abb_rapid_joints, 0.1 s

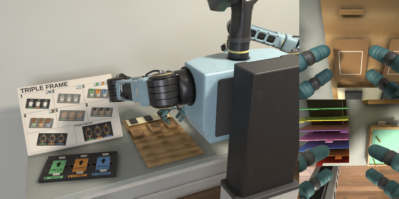R joints 81 59 -64 121 -85 108 -28, 399 -215 240, 0 1 -100, 0 -100 -1, 45, tips 19 -30 115, 19 30 115, -19 30 115, -19 -30 115. L joints 73 23 -92 90 74 -81 -22, 462 50 28, 0 0 -100, 0 100 0, 44, tips 19 31 115, 19 -30 115, -19 -30 115, -19 31 115. Torso joints 698. Base. Camera -674 511 726, 87 -27 -42, -32 -95 -5
T_ROB_R: MoveAbsJ [80.6,58.6,-63.9,120.9,-85.0,107.6,-28.1], vmax, fine, tool0;
T_ROB_R: g_MoveTo 44.5;
T_ROB_R: Set_thumb [18.6,-30.5,114.6];
T_ROB_R: Set_index [18.6,30.2,114.6];
T_ROB_R: Set_middle [-18.6,30.2,114.8];
T_ROB_R: Set_ring [-18.6,-30.4,114.5];
T_ROB_L: MoveAbsJ [73.2,23.1,-92.0,89.6,74.3,-81.3,-21.9], vmax, fine, tool0;
T_ROB_L: g_MoveTo 44.4;
T_ROB_L: Set_thumb [18.6,30.5,114.6];
T_ROB_L: Set_index [18.6,-30.1,114.7];
T_ROB_L: Set_middle [-18.6,-30.0,114.6];
T_ROB_L: Set_ring [-18.6,30.8,114.7];
Set_torso [697.6];
Set_base [0.0,0.0,0.0];

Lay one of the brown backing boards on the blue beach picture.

T_ROB_R: Set_index [18.6,29.5,114.8];
T_ROB_R: Set_middle [-18.6,30.6,115.1];
T_ROB_R: Set_ring [-18.6,-30.2,114.2];
T_ROB_L: MoveAbsJ [73.1,23.5,-92.1,89.9,74.2,-81.2,-22.0], vmax, fine, tool0;
T_ROB_L: g_MoveTo 44.6;
T_ROB_L: Set_thumb [18.6,30.6,114.6];
T_ROB_L: Set_index [18.6,-29.7,115.1];
T_ROB_L: Set_middle [-18.6,-29.7,115.1];
T_ROB_L: Set_ring [-18.6,30.6,115.0];
Set_base [0.0,0.1,0.0];
